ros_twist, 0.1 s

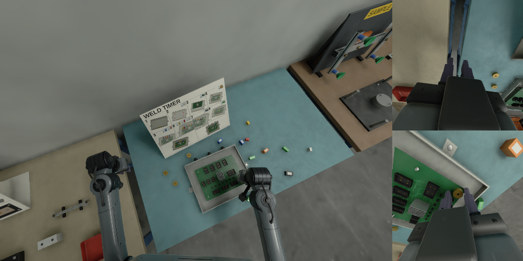R 274 -230 896, 0 0 -100, -35 -94 0, 31. L 301 349 936, 0 0 -100, 38 -93 0, 22. Base. Camera 216 2 1713, 36 1 -93, 3 -100 0

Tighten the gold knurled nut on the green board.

right_twist: {linear: {x: 0.000, y: 0.000, z: 0.000}, angular: {x: 0.00, y: 0.00, z: 1.95}}
right_gripper: {position: 0.031}
left_twist: {linear: {x: 0.000, y: 0.000, z: 0.000}, angular: {x: 0.00, y: 0.00, z: 0.00}}
left_gripper: {position: 0.022}
cmd_vel: {linear: {x: 0.000, y: 0.000}, angular: {z: 0.00}}
